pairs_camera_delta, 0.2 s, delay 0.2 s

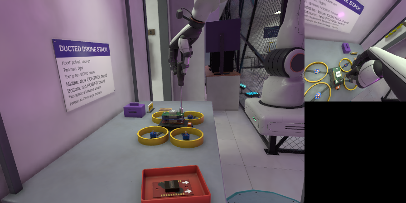R 127 -141 804, 6 97 24, -49 -18 86, 23, tips 21 44 176, 33 88 178, 9 89 178, -14 60 80, -31 60 72. Base. Camera 1215, -8 -97 -25

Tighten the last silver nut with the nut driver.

position x=-1 y=+2 z=+0 rotation rx=+3.3 ry=+48.4 rz=+11.1 grip=-15 thumb thumb_x=+2 thumb_y=+16 thumb_z=-5 index index_x=-2 index_y=-9 index_z=-3 middle middle_x=-1 middle_y=-8 middle_z=-3 ring ring_x=+0 ring_y=+0 ring_z=+0 little little_x=+1 little_y=+0 little_z=+0 | base forward=+0 left=+0 turn_left=+0.0
